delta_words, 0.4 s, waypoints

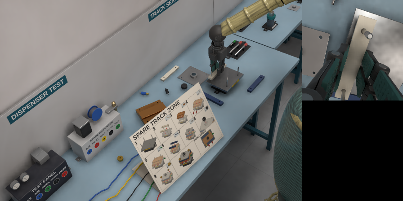R 208 1355 1551, 1 100 -1, 76 -1 -65, 23. Base. Camera 1440, -8 70 71, 99 11 0

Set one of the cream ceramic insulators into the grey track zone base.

R down 10 tipaway 0 close 23 B500500500
